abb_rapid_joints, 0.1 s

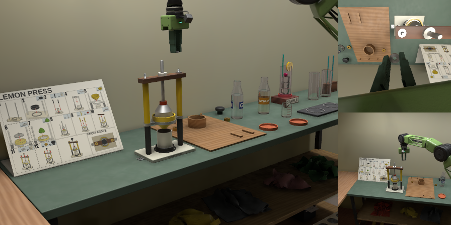R joints -12 40 53 0 87 -145, 983 197 361, -1 0 -100, 40 92 0, 21. Torso joints 560. Base. Camera 583 1677 536, 27 -93 -25, -96 -27 -3
MoveAbsJ [-11.9,40.5,53.0,0.3,86.9,-144.8], vmax, fine, tool0;
g_MoveTo 21.1;
Set_torso [559.5];
Set_base [0.0,0.0,0.0];

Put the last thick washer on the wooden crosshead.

MoveAbsJ [-12.2,43.6,44.6,0.4,92.0,-144.7], vmax, fine, tool0;
g_MoveTo 18.3;
